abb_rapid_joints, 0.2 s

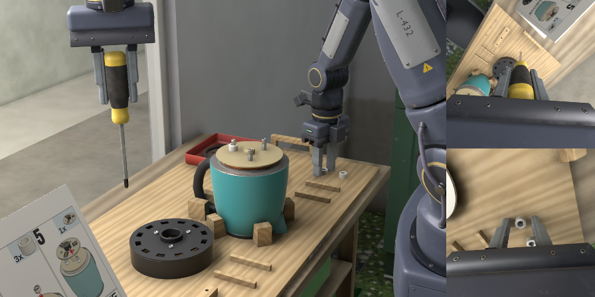R joints -9 50 -36 105 16 26 -9, 442 -305 27, 0 0 -100, -35 -94 0, 36. L joints -23 31 -46 61 3 90 107, 518 335 379, -1 0 -100, 82 57 -1, 29. Torso joints 580. Base. Camera -36 1041 652, 45 -81 -38, -88 -48 -2
T_ROB_R: MoveAbsJ [-9.3,49.8,-35.9,104.9,16.3,26.5,-8.6], vmax, fine, tool0;
T_ROB_R: g_MoveTo 35.8;
T_ROB_L: MoveAbsJ [-22.6,31.1,-46.5,61.4,2.5,90.0,106.8], vmax, fine, tool0;
T_ROB_L: g_MoveTo 28.8;
Set_torso [580.0];
Set_base [0.0,0.0,0.0];

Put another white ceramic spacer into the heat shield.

T_ROB_R: MoveAbsJ [-9.3,49.8,-35.9,104.9,16.3,26.6,-8.5], vmax, fine, tool0;
T_ROB_R: g_MoveTo 9.8;
T_ROB_L: MoveAbsJ [-22.6,31.1,-46.5,61.3,2.5,90.1,106.8], vmax, fine, tool0;
T_ROB_L: g_MoveTo 0.2;
